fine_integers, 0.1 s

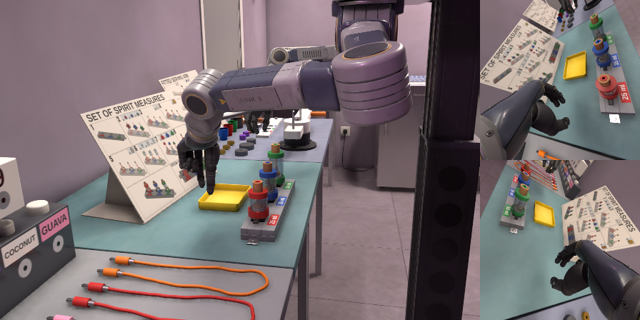R 392 -270 133, 0 0 -100, 50 87 0, 30, tips 15 25 124, 23 69 126, 6 70 125, -10 41 66, -21 39 60. L 392 270 133, 1 -1 -100, -50 87 -1, 30, tips 15 -24 124, 24 -69 126, 6 -70 125, -10 -40 66, -21 -39 60. Base. Camera 98 1115 447, 24 -93 -28, -97 -24 -4
39217,-27006,13324,8139,30338,26,2987,1537,2466,12411,2349,6943,12567,642,6964,12548,-1001,4059,6640,-2103,3870,5986,39250,26981,13332,-8127,30306,-128,3040,1498,-2404,12420,2389,-6937,12564,646,-6951,12533,-984,-3992,6574,-2098,-3885,6008,0,0,0

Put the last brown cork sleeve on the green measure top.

done
